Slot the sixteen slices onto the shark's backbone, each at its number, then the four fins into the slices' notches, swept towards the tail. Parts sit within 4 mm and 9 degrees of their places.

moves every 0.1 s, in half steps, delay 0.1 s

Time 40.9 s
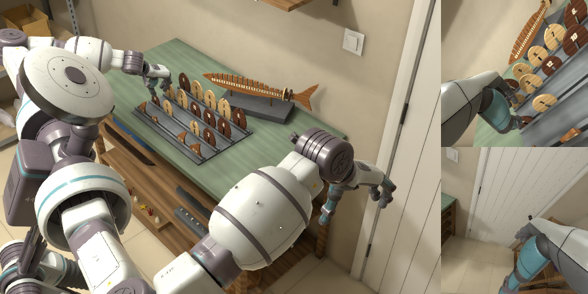C540 R568710442501600500591499541119t521486652i530630654m506630655e460697366 L424812709486596526423506436031t521468653i529416654m506417655e301730662

L494516506
L498510502
hold
hold
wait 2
L500504502t500496500i500503500m500504500
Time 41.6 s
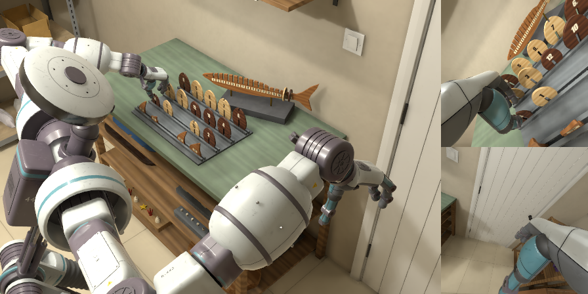C540 R568710442501600500591499541119t521486652i530630654m506630655e460697366 L422816710486596526423506436031t521468653i529416654m506417655e300729662

L498510504t500494500i500504500m500505500
L496516506i500504500m500505500
L496520508498500498500t500496500i500505500m500505500
L496520506t500496500i500505500m500505500
L496518504i500505500m500505500
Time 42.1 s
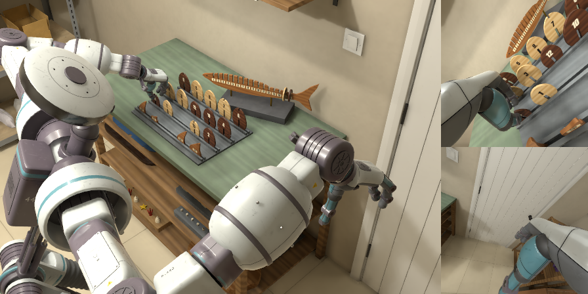C540 R568710442501600500591499541119t521486652i530630654m506630655e460697366 L421819712486596525423506436019t522462653i529422655m506423655e301729662

L498512502t500496500i500505500m500505500
L498508502t500496500i500505500m500505500
Lt500496500i500505500m500506500
Lt500496500i500505500m500506500
Lt499496500i500505500m500505500
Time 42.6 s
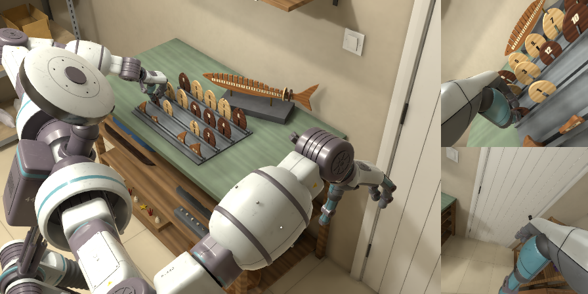C540 R568710442501600500591499541119t521486652i530630654m506630655e460697366 L421822712487596525423506436005t522456653i529430655m506431655e301730662

Lt499501500i500505500m500500499
Lt500496499i500502499m500502499
Lt501489496i500505497m500504497
L500500502t502483494i500508496m500506497
L500496500t502483494i500509496m500506497
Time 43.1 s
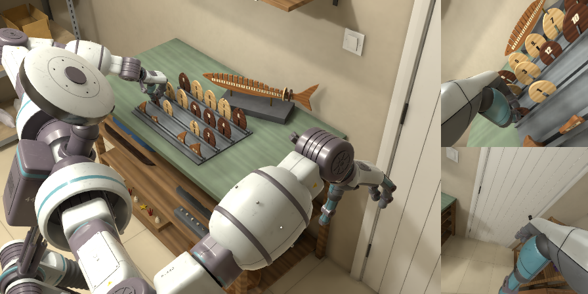C540 R568710442501600500591499541119t521486652i530630654m506630655e460697366 L421822712487596525423506436001t522455653i529433654m506433655e301730662

L502486500
L500474500
L502460500e492502494
L508446498
L528430494
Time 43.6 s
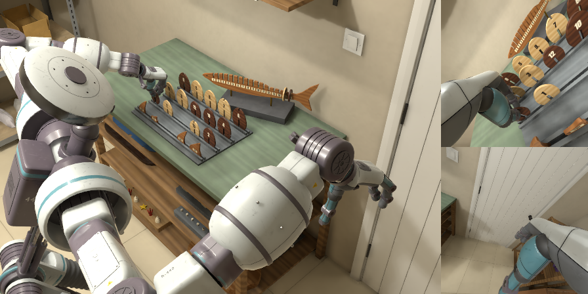C540 R568710442501600500591499541119t521486652i530630654m506630655e460697366 L421815712487596525423506436001t522454653i530433654m505433654e300729662

L548420490
L572424486500510502500
L586434484500520502500
L596446484500528500500
L598454484500532500500
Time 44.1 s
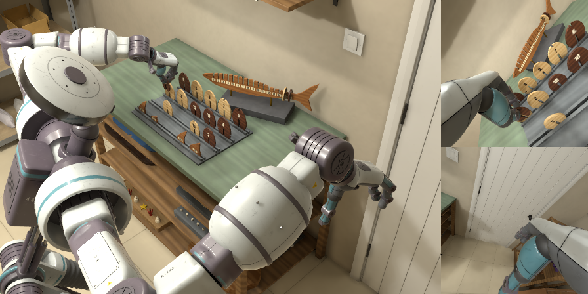C540 R568710442501600500591499541119t521486652i530630654m506630655e460697366 L437797709488596526417505444001t522454653i530433654m505433654e306732666

L598462484500536500500
L596468486500538500500
L594476486500538498500
L592480486500538498500
L590482488500538498500
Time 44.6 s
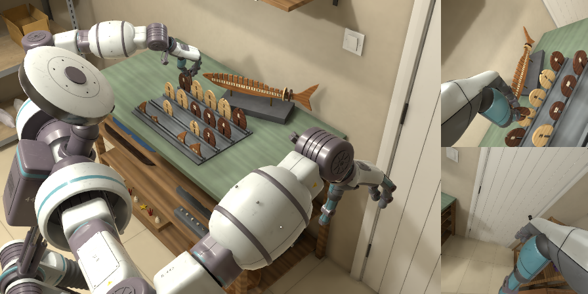C540 R568710442501600500591499541119t521486652i530630654m506630655e460697366 L463788705498596529404505474001t522454653i530433654m505433654e323739674

L588484488500538500500
L588488488500538500500e576516520
L590490488500538498500
L594488490502538498500
L596492488502538500500
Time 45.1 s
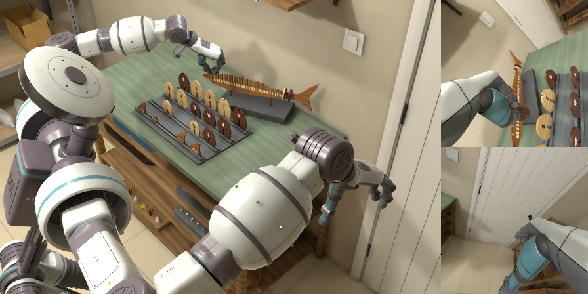C540 R568710442501600500591499541119t521486652i530630654m506630655e460697366 L487784702508596528401506508001t522454653i530433654m505433654e343744680

L602494488500536500500
L608498488500534498500
L610500488500532498500
L610500488502528500500e620512492
L610502488502516500500e618502488
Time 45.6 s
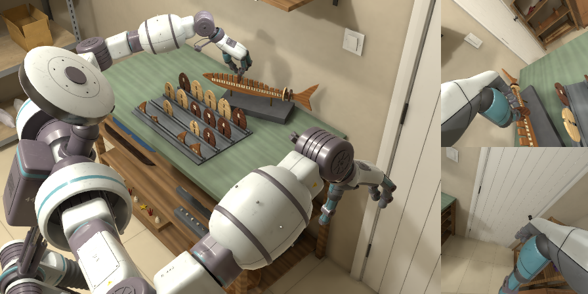C540 R568710442501600500591499541119t521486652i530630654m506630655e460697366 L515783699517596524408506539001t522454653i530433654m505433654e371751681

L612502486502506498500
L608508486
L604508488
L592512492502500500500
L576512492
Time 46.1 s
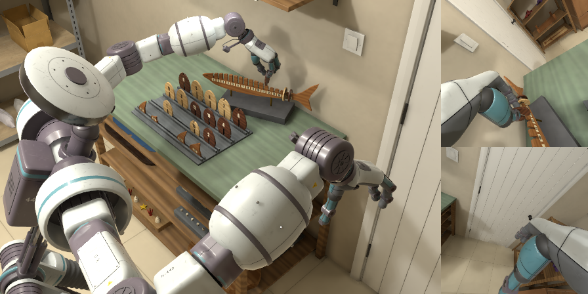C540 R568710442501600500591499541119t521486652i530630654m506630655e460697366 L544785696518596523410506544001t522454653i530433654m505433654e401752676

L556514496
L538514498
L518514500e516500492
L504514500e502498500
L498510502
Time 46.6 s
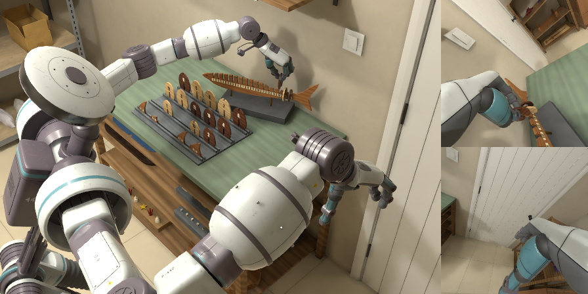C540 R568710442501600500591499541119t521486652i530630654m506630655e460697366 L555788695518596524410506544001t522454653i530433654m505433654e416753670

hold
hold
hold
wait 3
L500502500500502500500
L500504500500504502500
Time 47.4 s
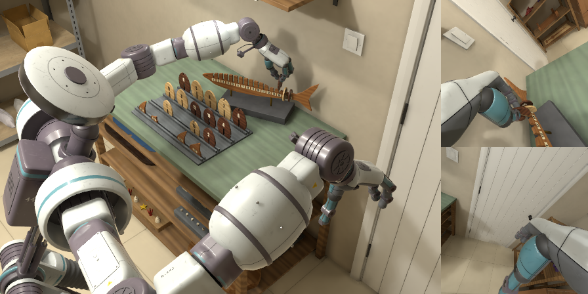C540 R568710442501600500591499541119t521486652i530630654m506630655e460697366 L555789695518595524410506544001t522454653i530433654m505433654e415753671

L500504500500506502500
L498504498
L498512500502502500500
L498518500502502500500
L500522500
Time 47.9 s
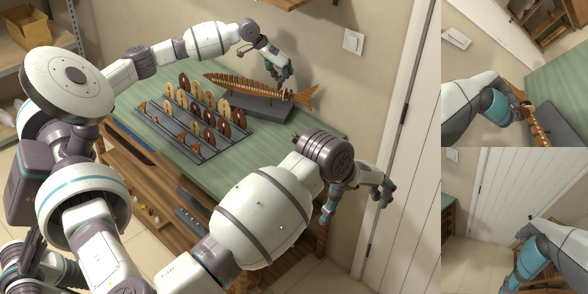C540 R568710442501600500591499541119t521486652i530630654m506630655e460697366 L554791695518595524412505547001t522454653i530433654m505433654e415754670

L500522500
L500522500
L500522500
L500522500
L500520500
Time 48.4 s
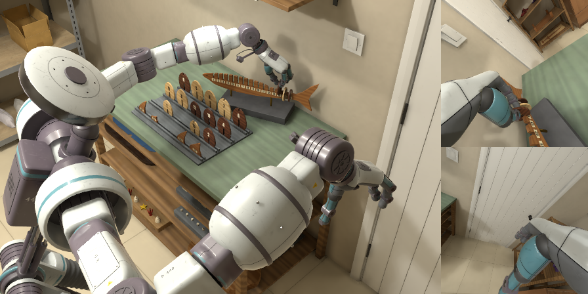C540 R568710442501600500591499541119t521486652i530630654m506630655e460697366 L554797695518595524412505548001t522454653i530433654m505433654e415756670

L500516500
L500512500
hold
L500502500
hold
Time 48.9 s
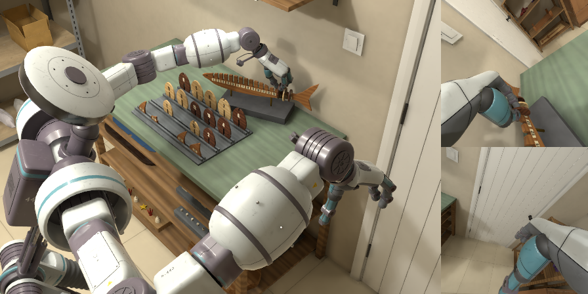C540 R568710442501600500591499541119t521486652i530630654m506630655e460697366 L554800695518595524412505548001t522454653i530433654m505433654e415758670

hold
L500502500t500492498i500505499m501503499
Lt501500500i500501500m500501500
L500502500t500501500i500499500m500499500
hold
L500498500t500500499i500499499m500498499
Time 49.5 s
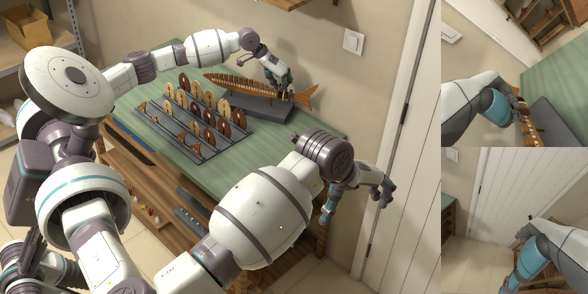C540 R568710442501600500591499541119t521486652i530630654m506630655e460697366 L555801695518595524412505548004t522456653i530431654m505432655e415758670

L500494500t500501500i500499500m500498500
L500482500t500505500i500494500m500495500
L500472500t499509500i500490500m500490500
L498466498t499511500i500488500m500487500
L494470494i500491500
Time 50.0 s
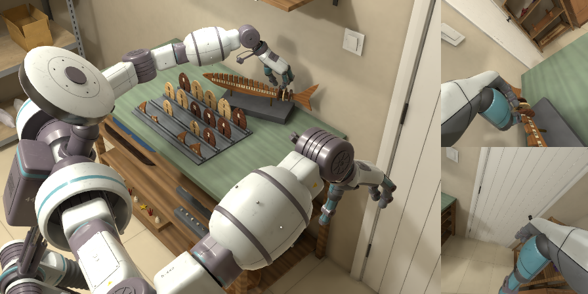C540 R568710442501600500591499541119t521486652i530630654m506630655e460697366 L554797695518595524412505548018t521462653i530424654m505424654e415757670

L480482480500496500500t500504500e470490514
L462494464498490500500e444492524
L440502446498482500500
L424504436498474500500
L418504434498468500500
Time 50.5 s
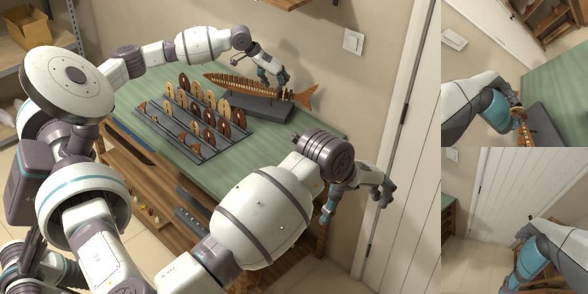C540 R568710442501600500591499541119t521486652i530630654m506630655e460697366 L545794686516595525408505539031t521468653i530417654m505417654e405755674

L418504436498464498500
L422508442496462500500e428492516
L424508448496460500500e438492512
L426504454496460500500e444492510
L426508458498462500500
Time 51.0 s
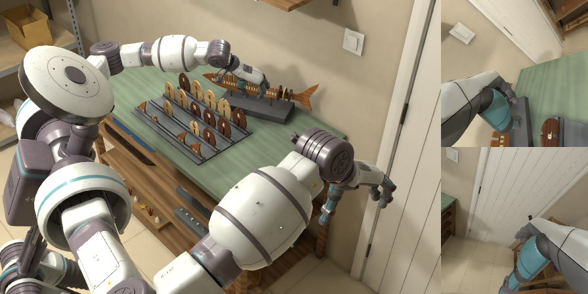C540 R568710442501600500591499541119t521486652i530630654m506630655e460697366 L523795670508596528400506506031t521468653i530417654m505417654e383754680

L426508462498462500500
L424510466496462500500
L422514470496460500500
L420516472498460502500
L414520478498462502500e466496500
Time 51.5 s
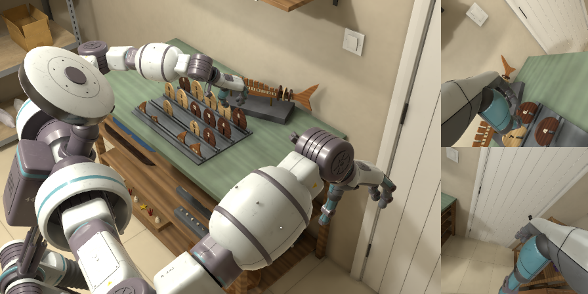C540 R568710442501600500591499541119t521486652i530630654m506630655e460697366 L503798661500596527405508471031t521468653i530417654m505417654e371754681

L410522482498462502500e458492502
L404530488498462502500
L404538492498466502500
L416538498498472502500
L430538500498478502500
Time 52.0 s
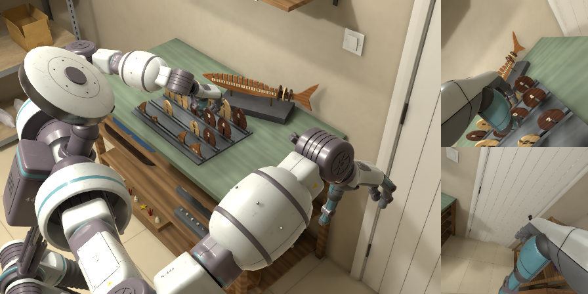C540 R568710442501600500591499541119t521486652i530630654m506630655e460697366 L478805657492597524419508442031t521468653i530417654m505417654e358753681

L448534500
L464530500
L482522500500498502500
L492518502
L498510502
